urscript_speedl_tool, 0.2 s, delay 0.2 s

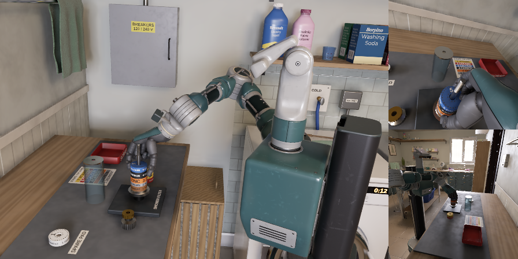R -140 458 892, -17 94 -29, -85 1 53, 40, tips 15 9 124, 15 84 125, 6 43 74, -10 40 66, -21 39 60. Base. Camera 580, 2 34 94, 100 -5 0

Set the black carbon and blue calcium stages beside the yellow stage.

speedl(in_tool([0.000, 0.000, 0.000, 0.00, 0.00, 0.00]), a=5)
rq_move(169)
set_thumb([0.000, 0.008, 0.000])
set_index([0.000, -0.011, 0.000])
set_middle([0.000, 0.000, 0.000])
set_ring([0.000, 0.000, 0.000])
set_little([0.000, 0.000, 0.000])
set_base([0.000, 0.000, 0.00])
